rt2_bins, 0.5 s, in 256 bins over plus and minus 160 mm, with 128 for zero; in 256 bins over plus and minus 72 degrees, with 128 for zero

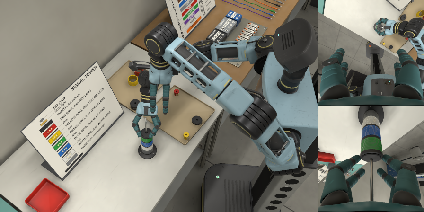R 533 42 167, 2 64 -77, -100 3 0, 46, tips 18 -30 131, 19 32 131, -19 22 130, -19 -22 130. L 469 100 515, 0 0 -100, 0 -100 0, 112, tips 19 66 131, 19 -66 131, -19 -66 131, -19 66 131. Base. Camera 421 740 1331, 5 -58 -81, -100 -9 0

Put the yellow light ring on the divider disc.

0 123 92 130 128 128 130 117 128 122 128 128 134 128 128 140 129 128 116 129 128 128 128 128 128 128 0 128 128 128 128 128 128 128 128 128 128 128 128 128 128 128
